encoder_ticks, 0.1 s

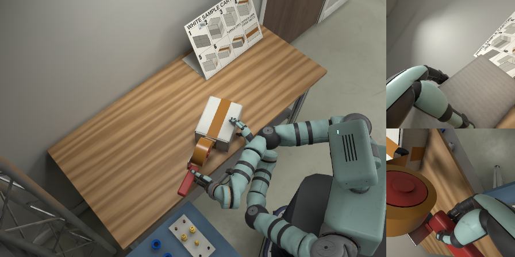R joints 96 3 -65 69 68 -131 -46, 611 82 178, 96 -28 3, 0 -10 -100, 16, tips 14 23 105, 18 53 106, 3 50 104. L joints 73 -1 -82 71 -26 -80 129, 536 -233 66, 81 -38 -45, -41 19 -89, 78, tips 13 6 105, 18 -85 105, 3 -85 105. Torso joints 164. Base. Camera 387 535 1419, 21 -45 -87, -93 -36 -4
3136,2083,1312,2836,2819,558,1524,16,14,23,105,18,53,106,3,50,104,2874,2031,1113,2856,1755,1140,3512,78,13,6,105,18,-85,105,3,-85,105,164,0,0,2048

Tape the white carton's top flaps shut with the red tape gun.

3143,2106,1356,2877,2830,569,1547,1,8,50,94,16,31,97,4,42,101,2871,2030,1112,2853,1758,1142,3513,63,13,6,104,18,-73,108,3,-71,105,164,0,0,2048
